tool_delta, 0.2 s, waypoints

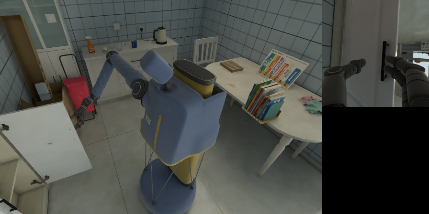R -758 1098 1041, -23 27 -94, 97 0 -24, 50, tips 0 -37 177, 15 36 178, -15 36 178. Base. Camera 1754, 1 64 77, 100 -1 0

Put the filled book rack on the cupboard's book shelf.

R500500475500500500499t500500500i500500500m500500500 B500500500
